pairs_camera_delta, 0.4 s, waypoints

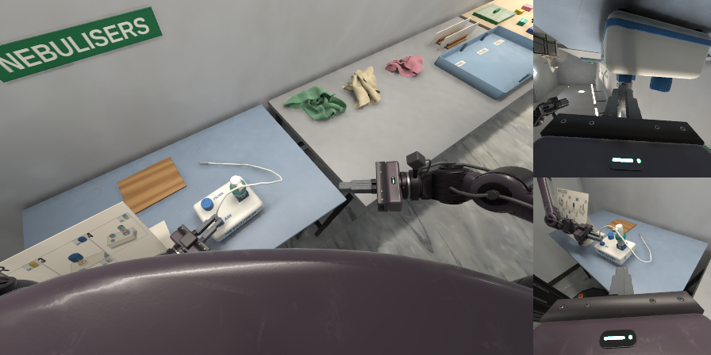R 199 25 526, -87 5 49, 21 -86 47, 0. L -155 133 630, 60 -60 53, -79 -53 30, 12. Base. Camera 1527, 0 -49 -87

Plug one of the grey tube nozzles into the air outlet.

R: position x=+0 y=+0 z=+0 rotation rx=+0.0 ry=+0.0 rz=+0.0 | L: position x=+2 y=+9 z=+11 rotation rx=-1.1 ry=-6.2 rz=-9.1 grip=-12 | base forward=+0 left=+0 turn_left=+0.0
